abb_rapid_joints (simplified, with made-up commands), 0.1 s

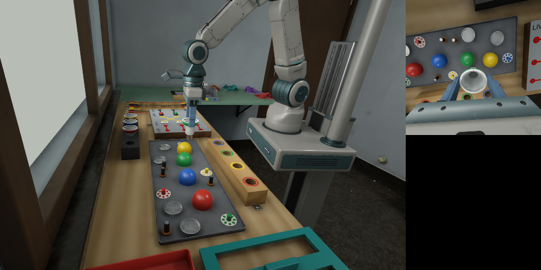R joints -18 19 -2 118 0 44 11, 470 119 164, 0 -1 -100, 9 -100 1, 57. Torso joints 497. Camera 525 828 408, -13 -91 -39, -99 11 8
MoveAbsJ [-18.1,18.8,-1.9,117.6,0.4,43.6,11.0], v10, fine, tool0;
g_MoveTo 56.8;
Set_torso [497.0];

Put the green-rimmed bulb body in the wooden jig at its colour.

MoveAbsJ [-21.1,13.8,-1.1,126.3,0.0,40.2,15.0], v400, fine, tool0;
g_MoveTo 52.0;
